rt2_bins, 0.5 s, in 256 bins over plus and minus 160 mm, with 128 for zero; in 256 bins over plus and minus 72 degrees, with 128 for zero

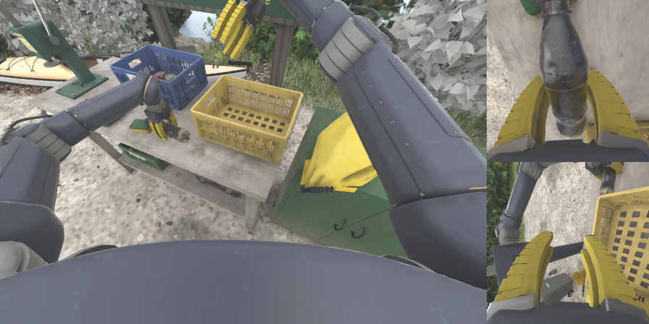R 639 77 1260, -56 54 -63, 60 -27 -76, 53. L 641 385 901, 2 6 -100, 93 -36 0, 57. Camera 91 2 1473, 56 2 -83, 3 -100 0

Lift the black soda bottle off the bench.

0 128 128 128 128 128 128 134 118 108 206 129 126 124 135
